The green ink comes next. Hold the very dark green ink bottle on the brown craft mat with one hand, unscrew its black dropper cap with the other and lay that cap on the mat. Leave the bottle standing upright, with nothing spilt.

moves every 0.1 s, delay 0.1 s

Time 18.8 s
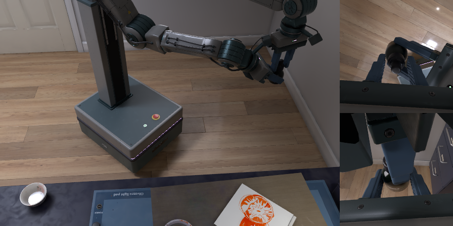C546 R592661452582555516520500402044e473641496 L590651452500600500408500460038e539598528

hold
L498492502
L499484502
L501469503499500499500
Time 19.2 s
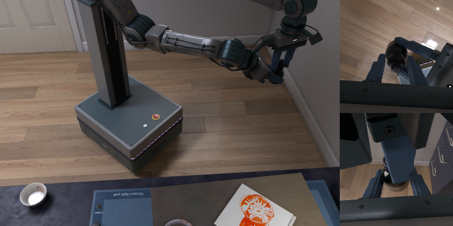C546 R592661452582555516520500402044e473641496 L590649452500600500408500460038e539598528

L507460506498501498506
L524470514496503495500
R498498500 L542490523494505492510
R493500493500504500500 L555507531493507490500
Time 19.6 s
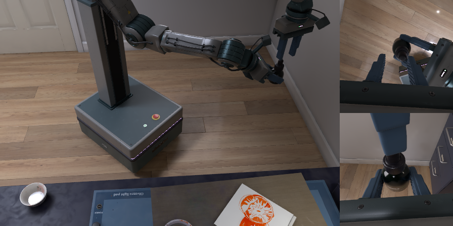C546 R591660452582555516520500402044e473641496 L596640455504600496407502462038e541600530

R487503483500508500500 L561513535493508488512
R479506472500513500500 L561512537494508487500
R471507464500517499500 L559510538494508486500
R464508455500521499500 L555508539495508485500
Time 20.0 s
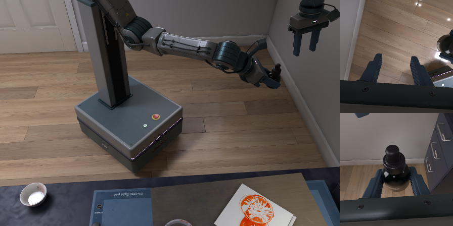C546 R587662446583555509510500401044e470644495 L614644465515598488406511469050e546607537

R459510450500524499500 L550507537496508486500
R456511445500526500500 L539505531498506488500
R455512443500527500500 L528503522499504492500
R454512442499527500500 L515501512499502495500
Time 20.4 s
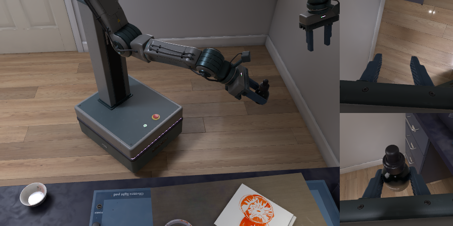C546 R572666427582555483479501402044e458651493 L631647477529594482406525477050e551616548

R453512442499527500500 L506499505
R452512443499527500500
R452512443500527500500
R452512444500527500500
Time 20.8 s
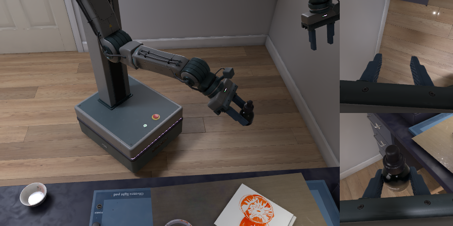C546 R557671408573555459451500413044e449654490 L633647478531593481406526477050e552617549

R452511444500527500500
R452511444499527500500
R451512445499527500500
R451512445500527500500
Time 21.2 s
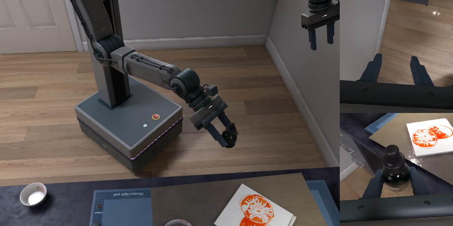C546 R541675390557555439427500432044e443654484 L633647478531593481406526477050e552617549

R450512445500527500500
R451511445500527500500
R451511447500527500500
R453512450500526500500
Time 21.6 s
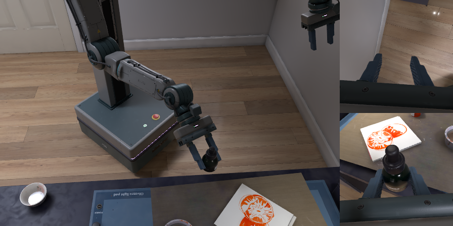C546 R527679373539555426412500453044e441653479 L633647478531593481406527477050e552617549

R457514456500523500500
R468518467499516500500
R479520479
R489518491500504501500
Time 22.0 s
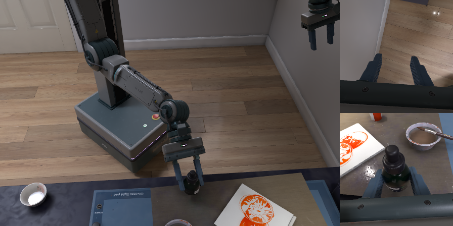C546 R514686359520554419403501476044e441648470 L633647478531593482406527477050e552617549

R495512497
R498506500
R500502501500500500500
R500499501
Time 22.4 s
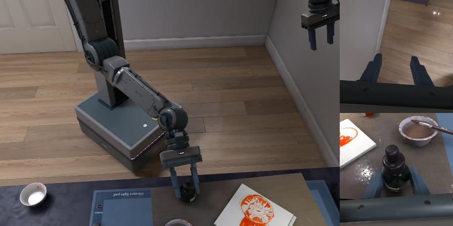C546 R512690357519555418403500477044e442647469 L633647478531593481406527477050e552617549

hold
hold
hold
hold
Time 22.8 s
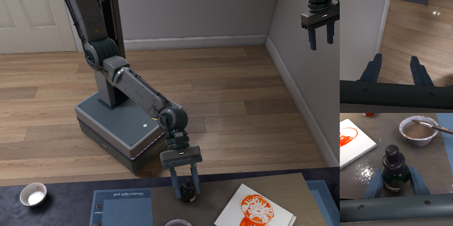C546 R512690357519555418403500477044e442647469 L633647478531593482406527477050e552617549

R501499500 L500498501
hold
hold
L500499500
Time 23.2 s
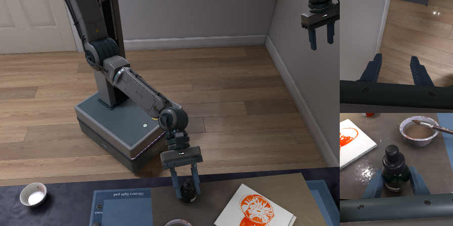C546 R513690357519554418403500477044e442647469 L633647478531593481406527477050e552617549

hold
hold
hold
R500500501500500500511
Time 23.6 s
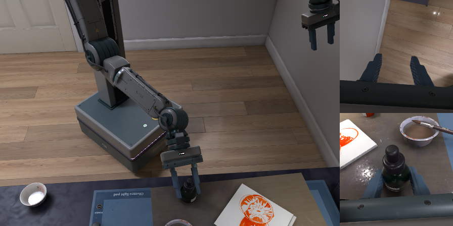C546 R513690357519554418403500477044e442647469 L633647478531593481406527477050e552617549

hold
hold
hold
R499498500
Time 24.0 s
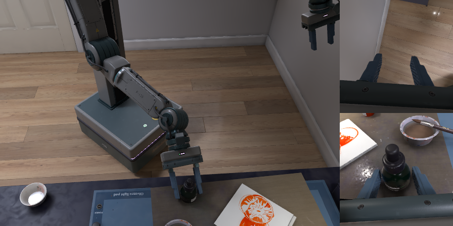C546 R513690357519554418403500477055e442647469 L633647478531593481406527477050e552617549

hold
R499495501 L499498502
R499492502
R499486502500500500493
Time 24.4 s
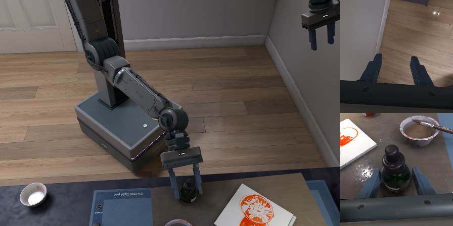C546 R513690357519555418403500477055e442647469 L633647478531593481406527477050e552617549

R499479502
R499474502500500500491
R499476502
R499481502
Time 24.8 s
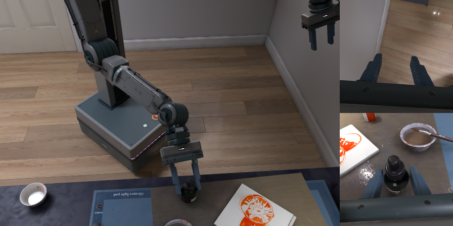C546 R513684358519555419403500477046e441648469 L633647478531593482406527477050e552617549

R500488501
R500492501
hold
hold
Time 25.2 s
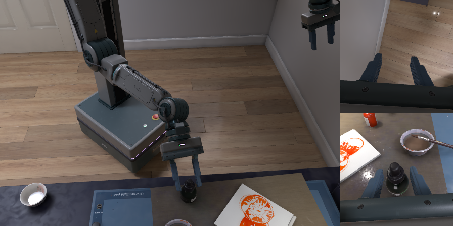C546 R513680358519555419403500477046e440648469 L633647478531593482406527477050e552617549

hold
R499498501500500500460
R499498501500500500460
R499498501500500500460
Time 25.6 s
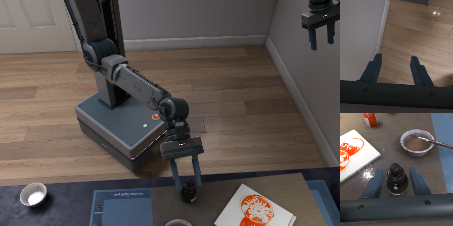C546 R513680358519555419403500477046e440648469 L633647478531593481406527477050e552617549

hold
hold
R500498501500500500490
R500497501500500500490
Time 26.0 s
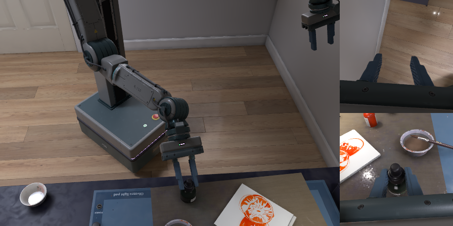C546 R513680358519555419403500477028e440648469 L633647478531593482406527477050e552617549

R500493501500500500490
R500486501
R499477501
R499470501
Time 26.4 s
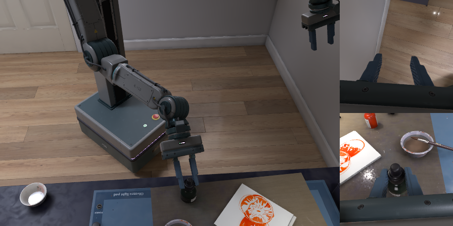C546 R513678358519555419403500477028e440648469 L633647478531593482406527477050e552617549

R499466501
R500467501
R500473501
R500481501
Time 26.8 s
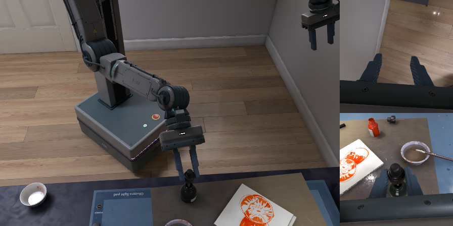C546 R513668358519555419403500477028e440647468 L633647478531593481406527477050e552617549

R499489501
hold
hold
hold
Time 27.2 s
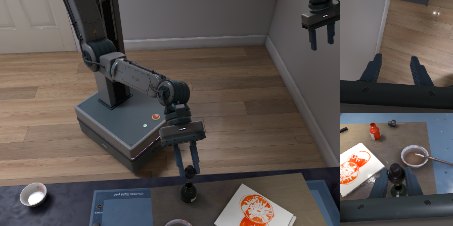C546 R513664358519555419403500477028e440647467 L633647478531593482406527477050e552617549

R499498500501503498500
R497497500504506494500
R494495500509513489500
R491494500513519483500
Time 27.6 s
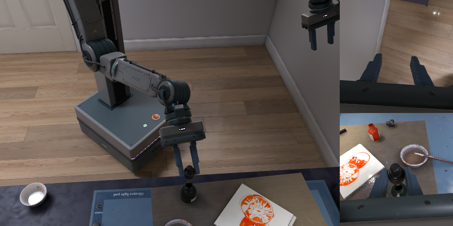C546 R512664358518556419402504481028e440646467 L633647478531593481406527477050e552617549

R489494499517524479500
R489496499519528476500
R489500499521529475500
R490503500521530474500
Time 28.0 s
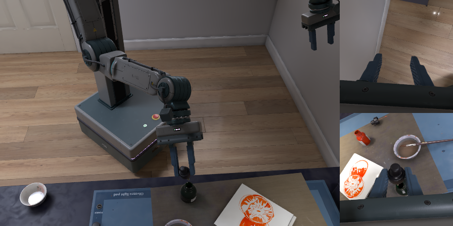C546 R509663357511569429406532516028e442642462 L633647478531593481406527477050e552617549

R490507500521530474500
R490509500521531474500
R491510500521530474500
R491511500521530473500
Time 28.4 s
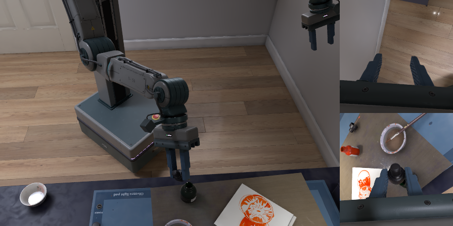C546 R506666357510580441427547551028e442638457 L633647478531593481406527477050e552617549

R492510500521530473500
R492511500521530473500
R492510500521530474500
R492511500521530474500
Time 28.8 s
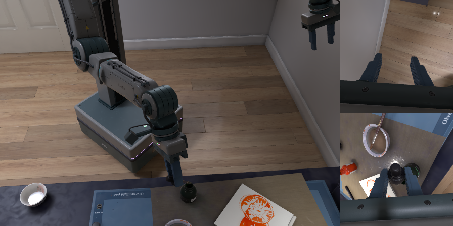C546 R503670356519588457466547581028e438635452 L633647478531593482406527477050e552617549

R492510500521530473500
R492511500521530473500
R492510500521530473500
R492511500520529475500
